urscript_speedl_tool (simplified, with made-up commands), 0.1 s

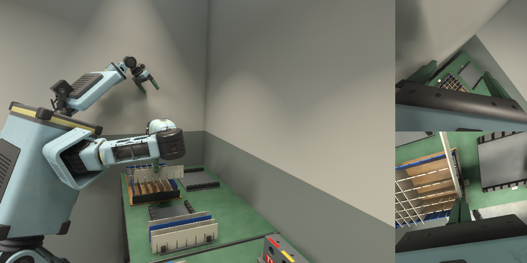R -192 420 1065, 0 100 0, 35 0 -94, 1. L -299 41 1484, 51 77 38, 79 -25 -56, 110. Base. Camera 580, 1 20 98, 100 -3 0

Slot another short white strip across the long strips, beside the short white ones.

right: speedl(in_tool([-0.022, -0.218, 0.001, 0.00, 0.00, 0.00]), a=5)
right: rq_move(254)
left: speedl(in_tool([0.000, 0.000, 0.000, 0.00, 0.00, 0.00]), a=5)
left: rq_move(0)
set_base([0.000, 0.000, 0.00])
